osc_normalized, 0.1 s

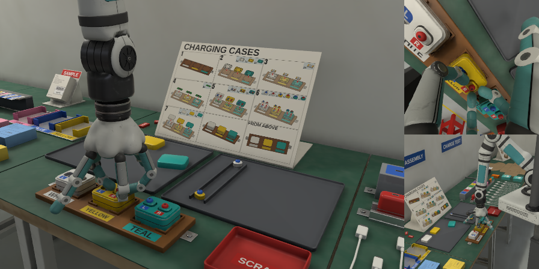R 367 152 39, 0 0 -100, 34 -94 0, 25, tips 0 -20 133, 110 -36 132, 12 16 132, -12 17 133, -109 -35 133. Base. Camera 136 -395 370, 57 74 -35, 79 -61 2

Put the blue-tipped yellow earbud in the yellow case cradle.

[0.000, 0.000, 0.000, 0.000, 0.000, 0.000, 0.68, 0.000, 0.000, 0.000, 0.000, 0.000, 0.000, 0.000, 0.000, 0.000, 0.000, 0.000, 0.000, 0.000, 0.000, 0.000, 0.000, 0.000, 0.000]
